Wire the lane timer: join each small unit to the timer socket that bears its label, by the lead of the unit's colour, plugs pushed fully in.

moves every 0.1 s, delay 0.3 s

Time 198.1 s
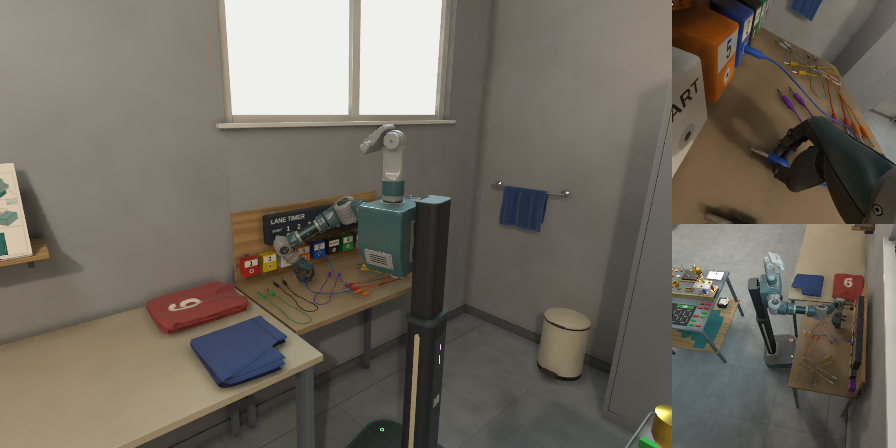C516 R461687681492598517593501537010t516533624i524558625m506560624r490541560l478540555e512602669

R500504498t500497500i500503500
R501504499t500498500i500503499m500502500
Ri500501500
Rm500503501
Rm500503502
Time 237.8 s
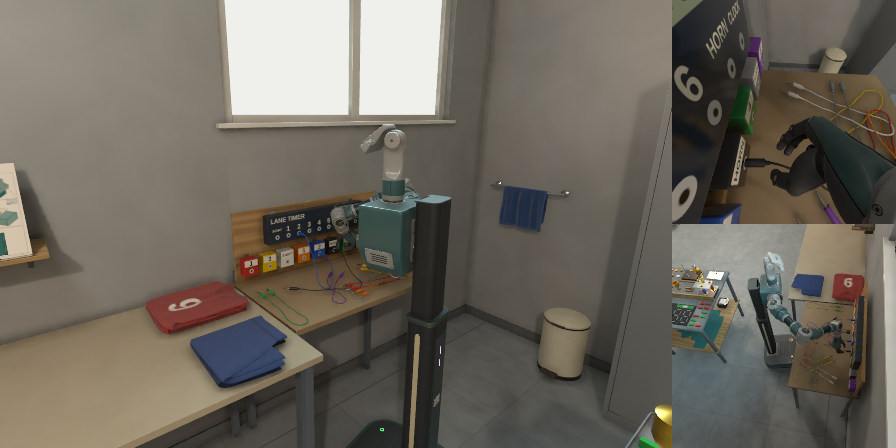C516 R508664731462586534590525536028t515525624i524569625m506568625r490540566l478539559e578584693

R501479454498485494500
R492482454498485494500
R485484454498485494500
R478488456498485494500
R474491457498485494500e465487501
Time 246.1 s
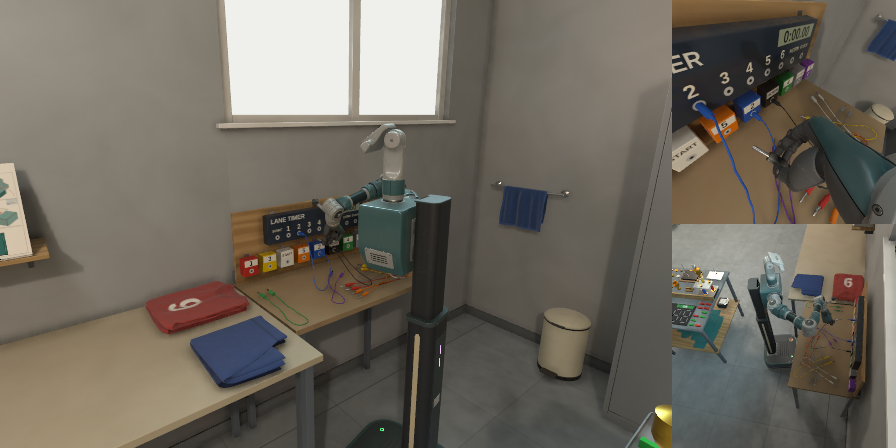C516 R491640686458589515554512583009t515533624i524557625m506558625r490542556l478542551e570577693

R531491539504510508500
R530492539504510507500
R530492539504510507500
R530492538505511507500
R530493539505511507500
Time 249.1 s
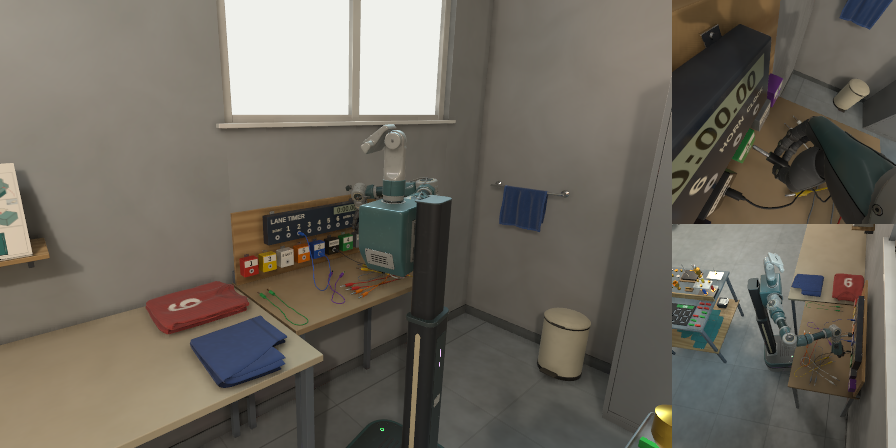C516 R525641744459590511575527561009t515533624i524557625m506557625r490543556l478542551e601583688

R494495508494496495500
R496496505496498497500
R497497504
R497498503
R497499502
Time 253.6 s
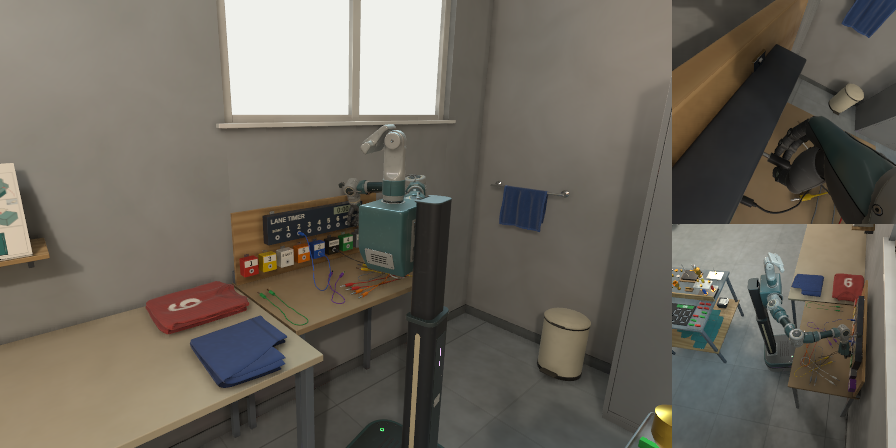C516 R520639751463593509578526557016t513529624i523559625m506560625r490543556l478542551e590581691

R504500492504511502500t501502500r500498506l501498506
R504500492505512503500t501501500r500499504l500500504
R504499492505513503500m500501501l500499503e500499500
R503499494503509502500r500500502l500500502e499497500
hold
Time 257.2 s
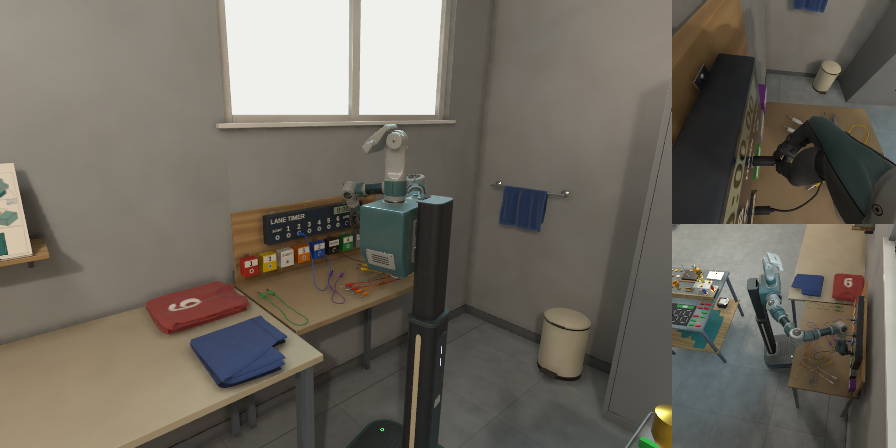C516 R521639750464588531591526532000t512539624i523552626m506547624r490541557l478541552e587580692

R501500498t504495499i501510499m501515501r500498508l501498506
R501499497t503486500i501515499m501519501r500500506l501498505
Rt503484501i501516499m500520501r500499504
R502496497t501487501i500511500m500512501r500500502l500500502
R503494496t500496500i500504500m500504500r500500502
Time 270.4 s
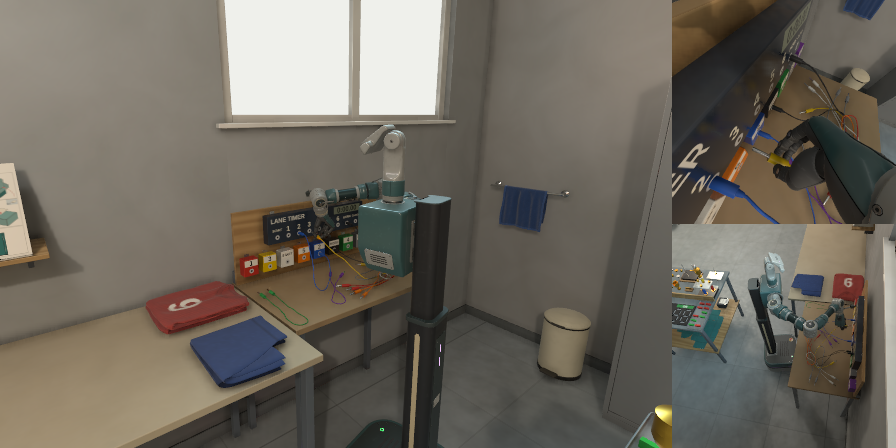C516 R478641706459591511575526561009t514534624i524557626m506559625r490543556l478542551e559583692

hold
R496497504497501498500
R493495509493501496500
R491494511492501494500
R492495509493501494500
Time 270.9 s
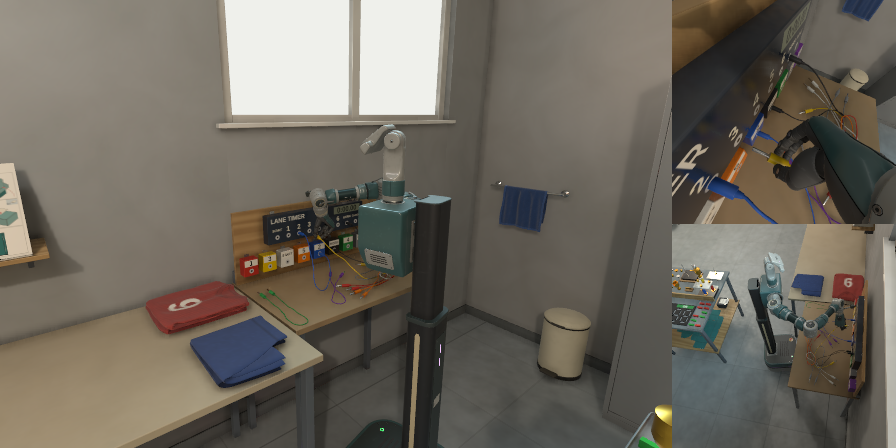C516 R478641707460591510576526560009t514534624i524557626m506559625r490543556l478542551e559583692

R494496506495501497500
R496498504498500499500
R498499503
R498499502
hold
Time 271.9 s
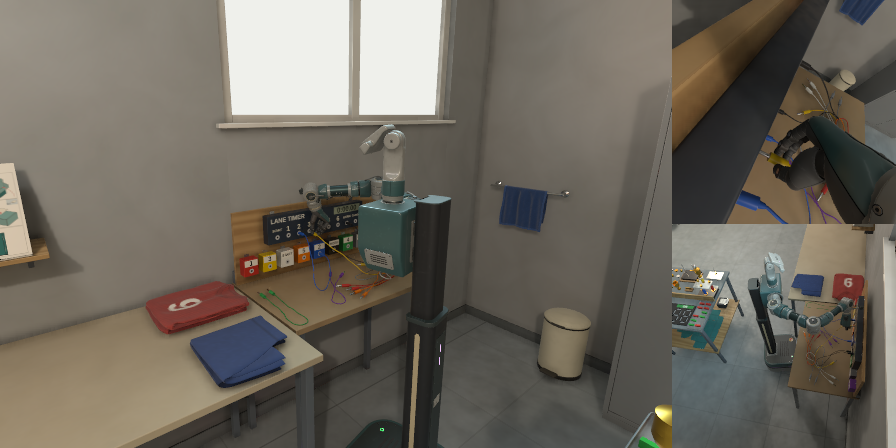C516 R474639713467595501578526557009t514534624i524557626m506559625r490543556l478542551e551582691

R499496502503501502500
R499496502503501503500
R498497502503501503500
R497498503503501502500
R496498503
R496498502502500501500
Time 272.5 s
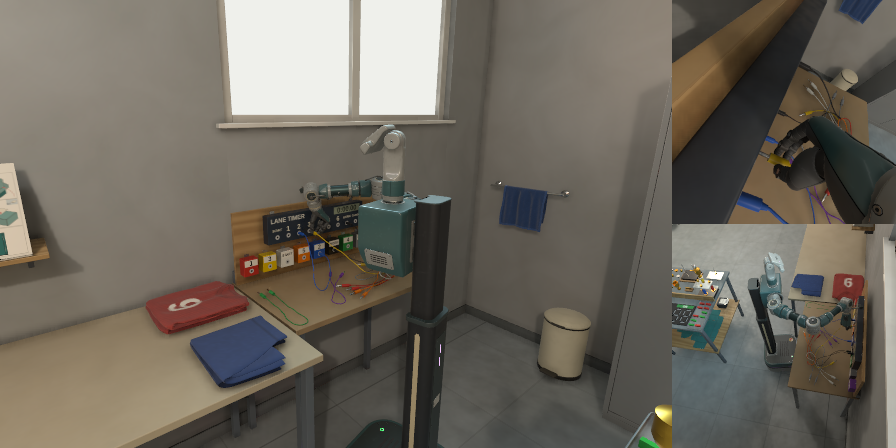C516 R473638714464593505578527556009t513534624i523557626m505559625r490543556l478542551e552582691

R497499502
hold
hold
hold
R500500499t504517495i499490497m500493497
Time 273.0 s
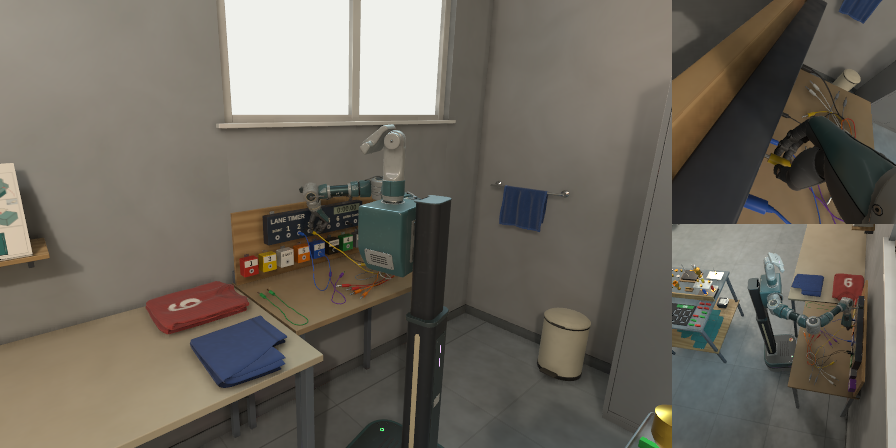C516 R472638715464593507578526557009t513534624i523557626m505559625r490543556l478542551e551582691

R500500498t501506499i500497499m500498499
R500501497500501500500t500499500i500501500m500501500
R501501496501503501500i499502500
R503501492503507502500t500498500i499502500m500502500
R506501489505511502500t500498500i499502500m500502500
R508501486506514503500t500496500i500506500m500505500r500499502l500499501
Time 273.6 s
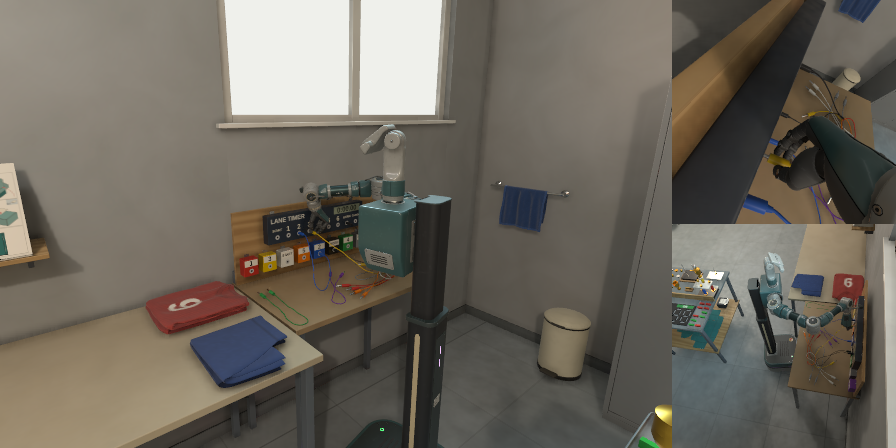C516 R472638715463593508579527555013t513532625i524559626m506560625r490543556l478542551e552582691

R508500486507515503500t501498500i500505499m500504500r501497503
R507500488506514503500m501502500r500498506l501498505
R505500491505512503500r500499504l501499503
R503500494503508502500i501500500r500500503l501499506
Rr500501504
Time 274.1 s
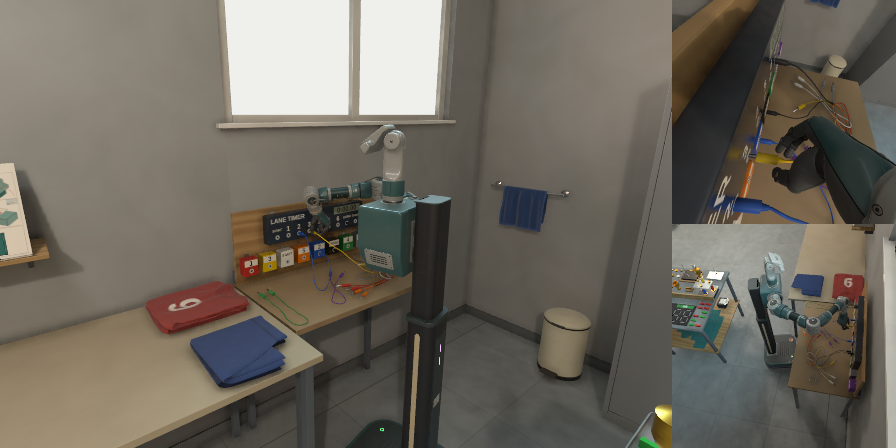C516 R476639710462589526588526539021t514529625i523564626m506565625r490540559l478541553e551583691

Rt501501500l500499504
R500499499l500500502
Rt501504500i500496500m500497500r500500502
Rt500506500i500494500m500495500
R500499499501499499500t500506500i500494500
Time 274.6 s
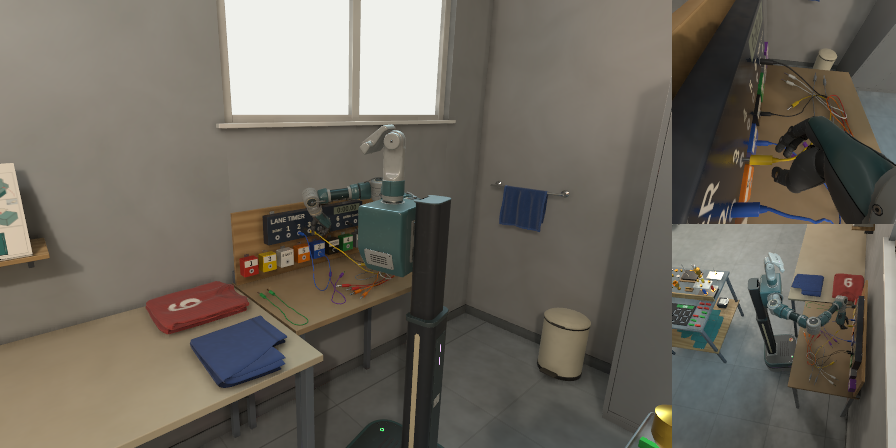C516 R476639709463587531590527533020t515529625i524564626m507564625r490541565l478539559e551583691

Rt500506500i500494500m500495500
Rt500506500i500494500m500495500
Rt500506500i500494500m500495500
R500499499t500500499i499493499m500494499
Ri499495499m500494499
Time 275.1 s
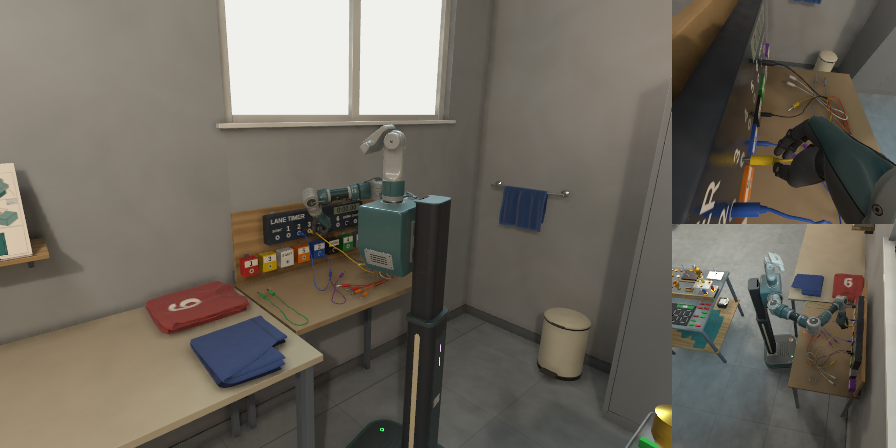C516 R476639709463588531590526534006t515537625i524556626m507558626r490541566l478540559e551583691

R499499500i499499499m500494499
R498499501m500494500
R496499502m499494500
R495499503m499495499
R494499504t503514496i499493498m499493496r500500499l501500499
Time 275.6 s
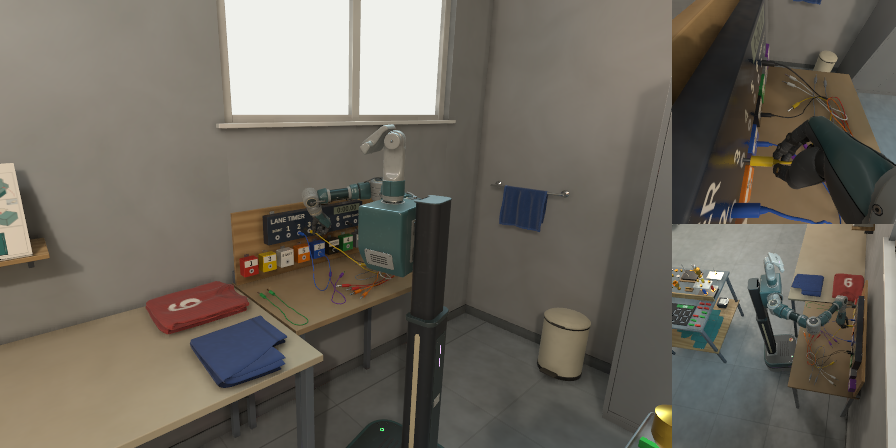C516 R476639710463588531590526534003t514535624i523552625m507552626r490541566l478540559e551583691

R492499505t504526490i497487495m499488492r500500497l501500497
R491499506t506534484i496483492m498484489
R491499508t506533484i496482492r500500497
R491499507i496482492r500500497l500500498
R493499506l500500498
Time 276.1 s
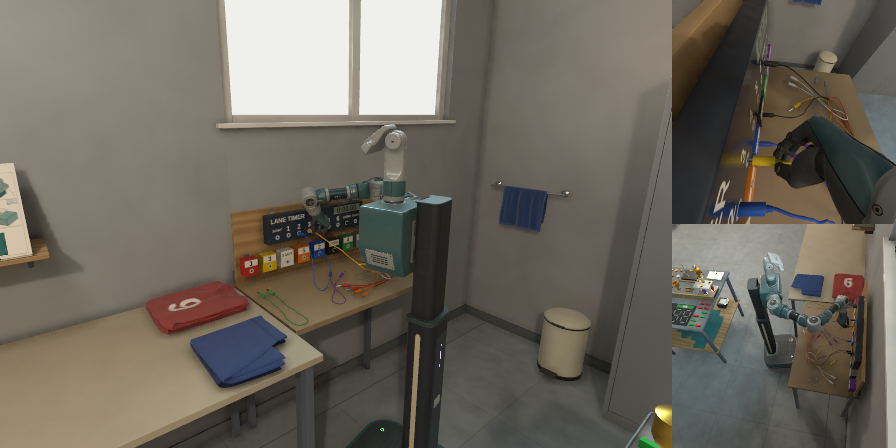C516 R475638711464588531591526534000t513538624i523553626m508550625r490541563l479540557e548583690

R493499505i498480491m498485491r500500497l500500498
Ri497480491r500500497l501501498
hold
Rt507531485r500501497l500501498
hold
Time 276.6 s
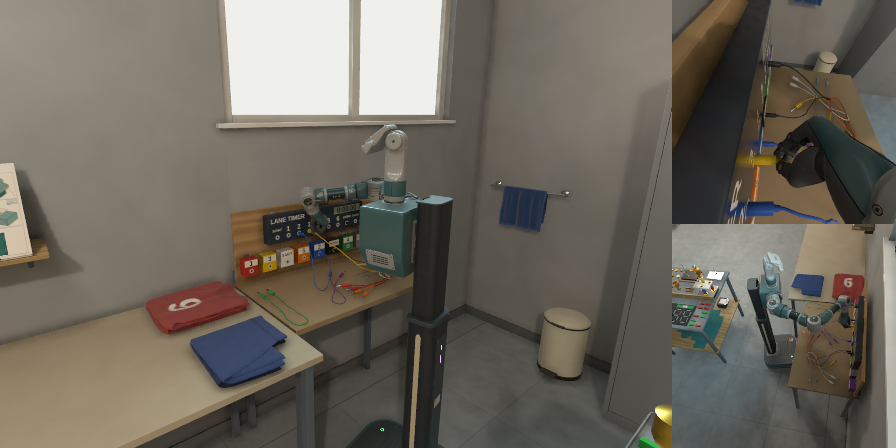C516 R474638712464588531591525533000t512540623i524554626m506550625r490540560l479540554e547583690

hold
R497499502t507530485l500501499
R501499498t506520491i498487495m499492495r500500501l500500501
R501499498t504501499i501505500m500507499r500500504l501498503
Rt503487501i501514500m500516500r500499508l500499505
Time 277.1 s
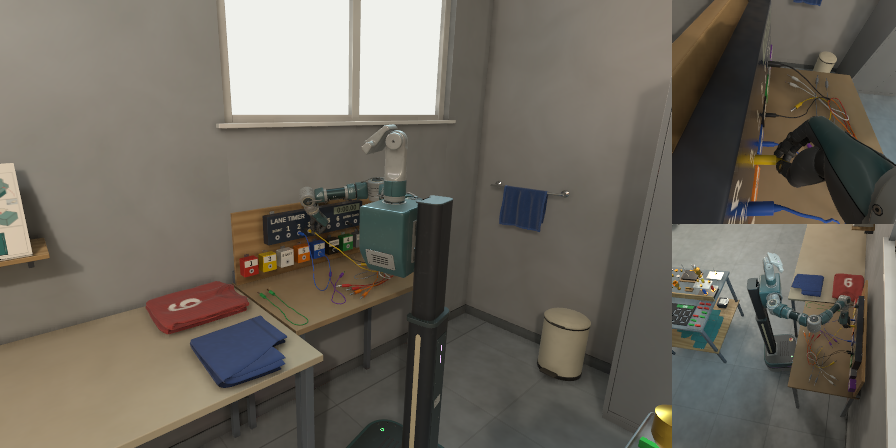C516 R473638712464588531591525533000t512540623i523554626m506550625r490541557l478541552e547583690

R500497498t503485501i501515500m500518500l500499503
R502495497t502483501i501513498m500515500l500500502
R504492495t500492500i500504499m500506500r500500502l500500502
R505489494t500499500m500501500
R506486494i500498500m500498500l500500502
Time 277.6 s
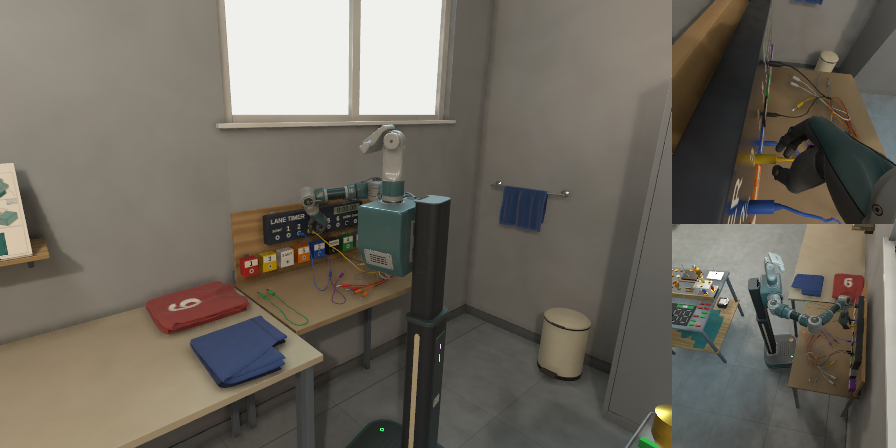C516 R473638712463588531590526534027t515526624i524569626m506568625r490540565l478540556e548583690

R508484492e506486500
R511483488499496498500i500499500l501499502
R517484483499491496500
R527484479498487495500
R537482477498485495500
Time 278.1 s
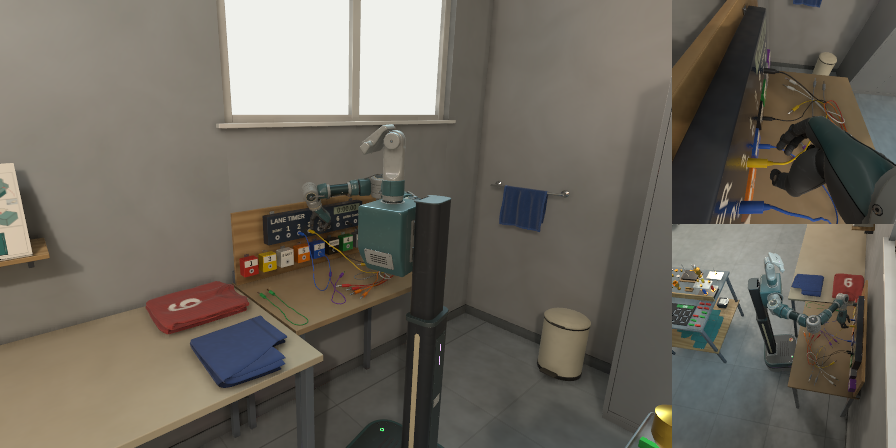C516 R477631709463588530590525536029t516525624i524568625m506569625r490540566l478539559e552578691

R546485482499484495500
R550492490499483495500
R551501501499483494500
R549508509499484494500
R546514516500484494500
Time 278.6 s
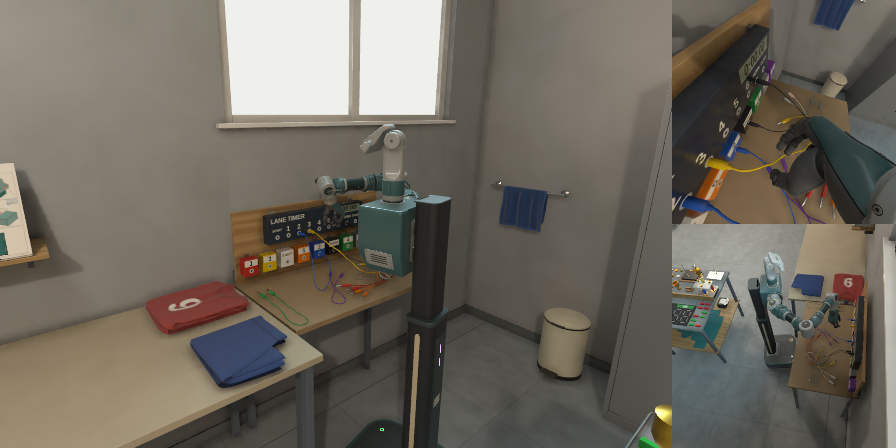C516 R497624700464592519579519558028t515525624i524568625m506569625r490540566l479539560e573576692

R543518520500484495500
R540522524500483495500
R537525526501483494500
R534527528502484494500
R531529529502484495500
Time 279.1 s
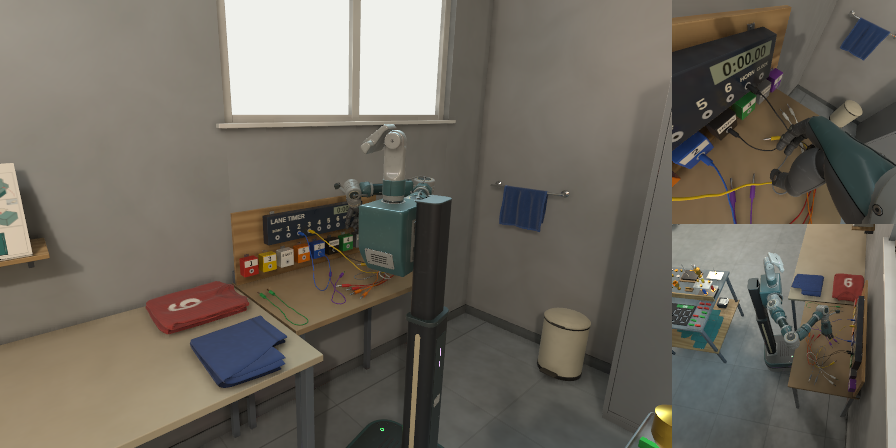C516 R521632709469595508560513579028t515525624i524568625m506569625r490540566l479539560e602584688

R528531529502483495500
R527533528502483495500
R524536527503484495500
R521537526503484496500
R516533520503486496500
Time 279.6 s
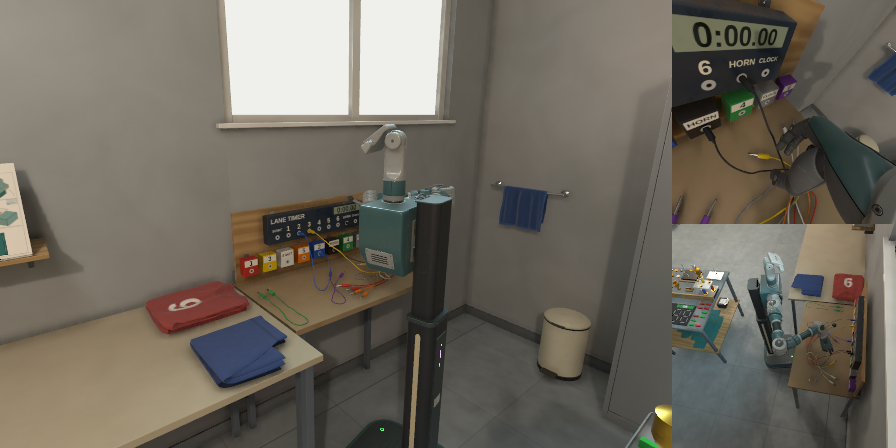C516 R537648724478597503534505594028t516525624i524568625m506569625r490540566l479539560e619591679

R511526513502489497500
R505514506502494499500
R501504501501498500500
hold
R499499498500500500500
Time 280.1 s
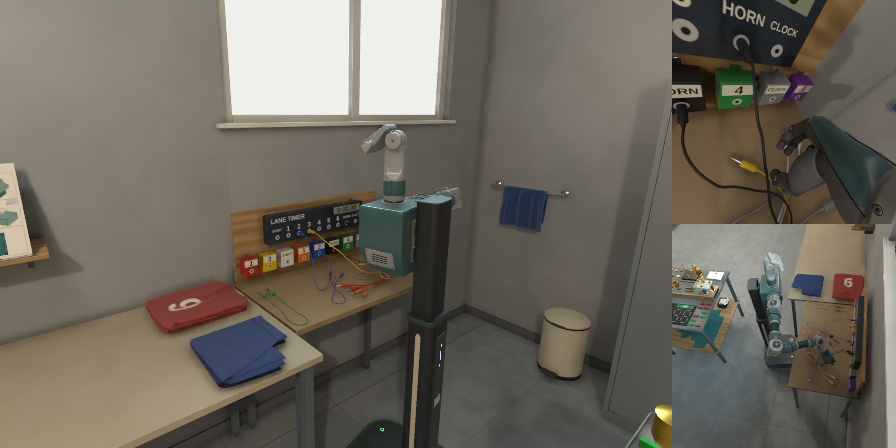C516 R544663734483599502513500599028t515525624i524568625m506569625r490540566l479539560e623592676

hold
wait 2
R499499499500501500500t500502500i500498500m500498500
R497500499500502500500t500504500i500496500m500496500
R497502499500502500500i500496500
R497506499500503500500t499504500i500496500m500496500
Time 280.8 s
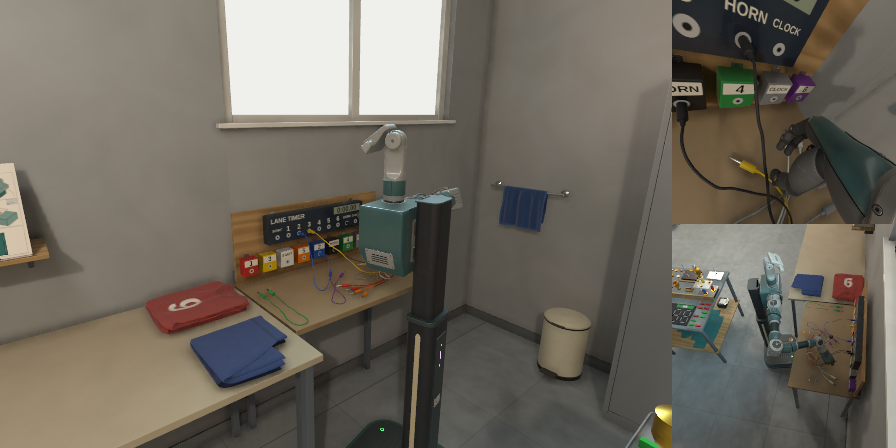C516 R544663734483599502513500599028t516525624i524568625m506568625r490540566l479539560e623592676

R499514498t499504500i500496500m500496500
R499522498500502501500i500496500m500496500
R500526499t500504500i500496500m500496500
R500527499t500504500i500496500m500496500
R500526498t500504500i500495500m500496500
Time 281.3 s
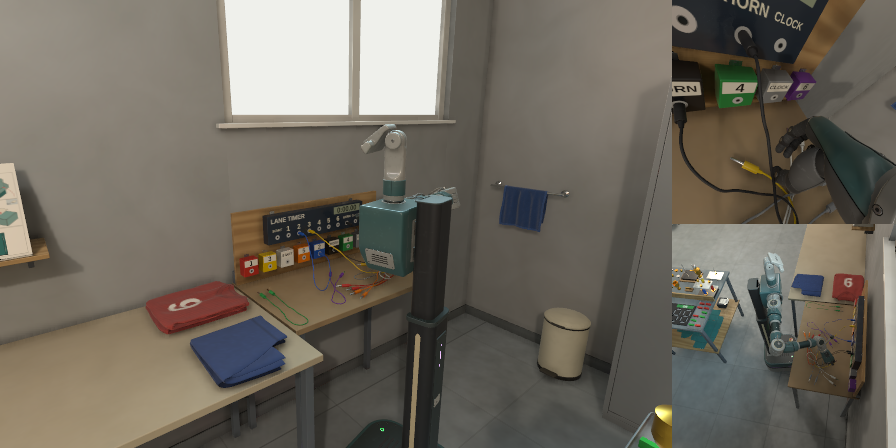C516 R543668734483599503517500599017t515531624i524562625m506562625r490540566l479539560e620592679

R499524498t500504500m500496500
R493515499t500503499i500499499m500499499l500500499
R487505501t501509497i499496498m500496498r500500498l500500498e484498510
R483499501t500501500i500499500m500500501r499500500l500500499e483497511
R484499500t501506498i499497499m500497499r500500499l500500499
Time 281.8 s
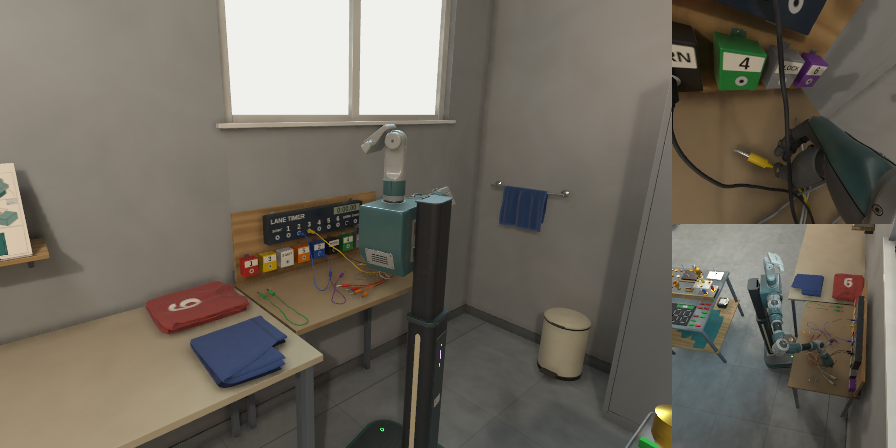C516 R543681734483598503518501598005t515536624i524556625m506557625r490540566l479539560e614593682

R490501500t501511496i499495498m500495498r500500498l500501498
R497502499t500497501i500502501m500501501r500500501l500500501
R500502498t500500501i500500501m500500501r500500501l500500501
Rt501507498i499496499m499497499r500501499l500500499
Rt500497501i500501500m500501500r500500501l500500501
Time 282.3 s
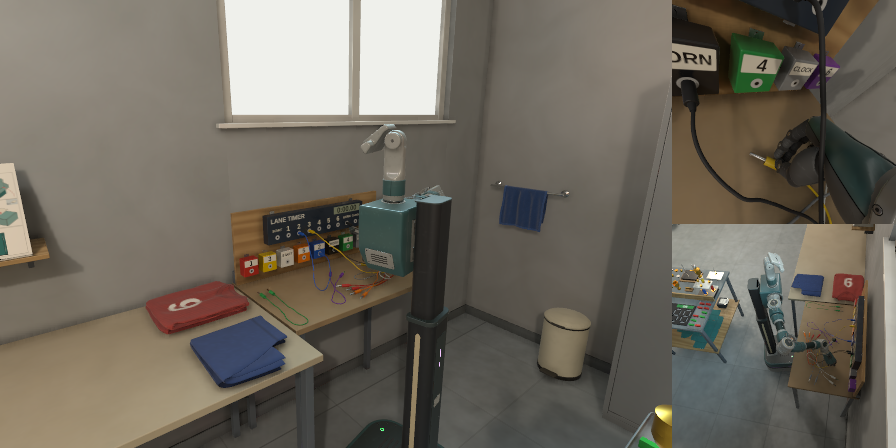C516 R536682735483598503518501598000t516544622i523553624m506553623r490540564l479539558e608592685

R500499499
Ri501502501
hold
Rm500501501
hold
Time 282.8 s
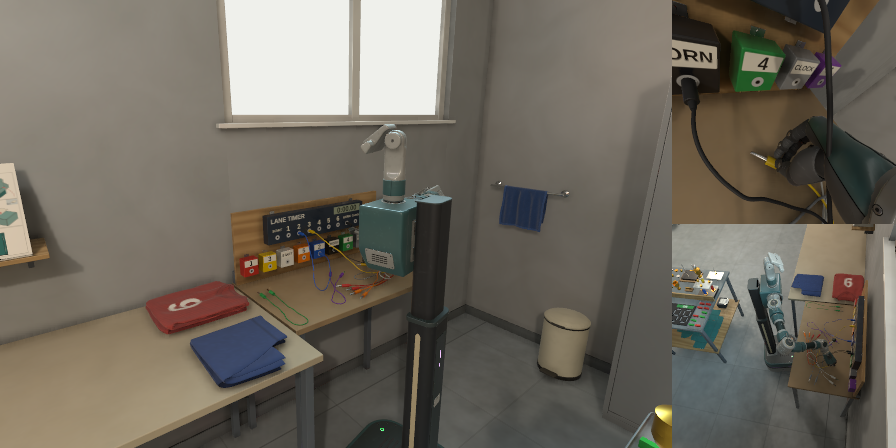C516 R536683735482598503518501598000t515540624i523555625m506555625r490540566l478539559e608592685

hold
R500502499t500494501i500506500m500506500
R500504499t500489501i500510500m500510500
R500504499t500490500
R501503499
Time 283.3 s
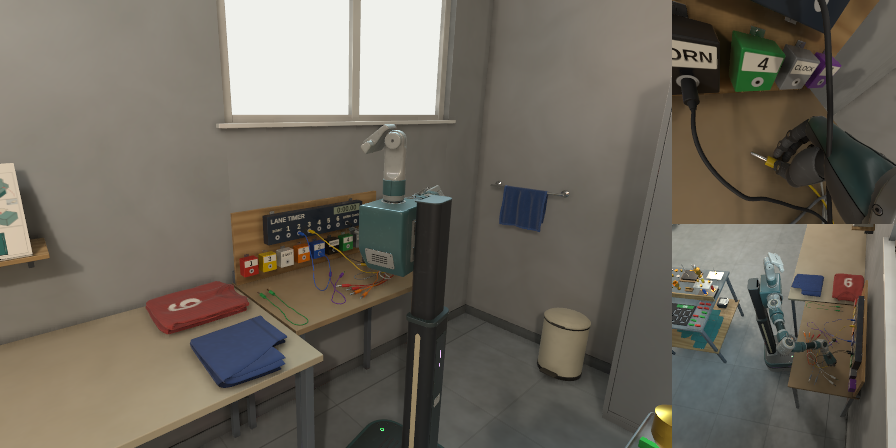C516 R536683735482598503518501598003t515538624i524556626m506556626r490540566l478539560e607592686

R501503498
R500504498
R500505498
R500505499
R500504499
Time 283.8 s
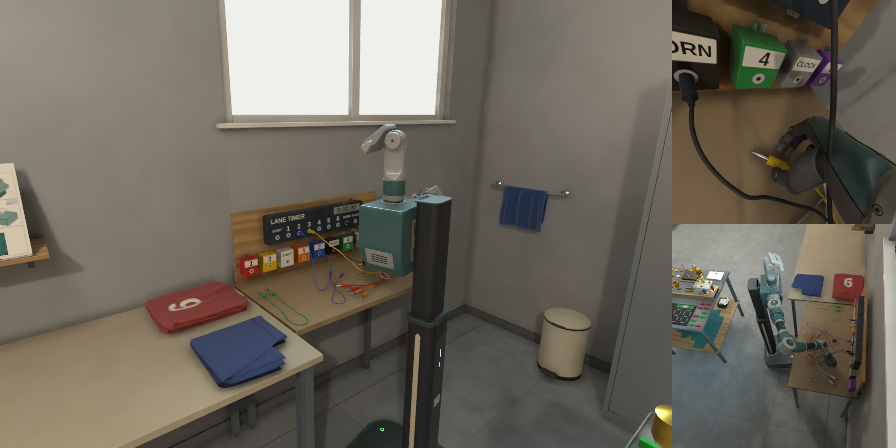C516 R536685735482598503518501598023t515528624i524565626m506566626r490540566l478539560e606593686

R500503499
R500503498
hold
hold
R502501498501499500500t500505500i500494500m500497501
